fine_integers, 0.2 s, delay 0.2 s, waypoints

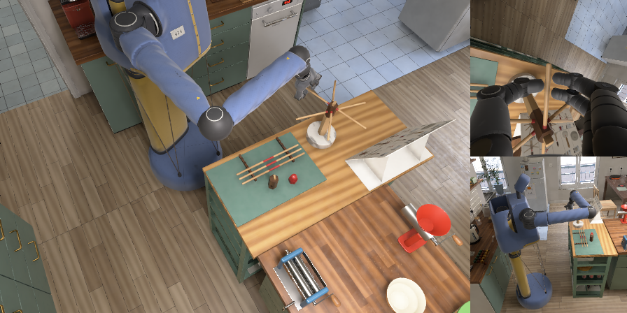R 710 215 1147, 7 47 -88, 9 88 47, 12, tips 0 -19 159, 15 15 161, -15 15 161. Base. Camera 1076 -909 2419, -28 42 -86, 80 60 3
70995,21525,114680,1685,30017,7527,1199,0,-1903,15947,1517,1546,16063,-1517,1545,16052,0,0,0

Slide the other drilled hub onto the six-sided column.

71115,21365,114880,1650,30035,7374,1885,0,-2162,15937,1517,1989,16059,-1517,1988,16048,10,2,-1
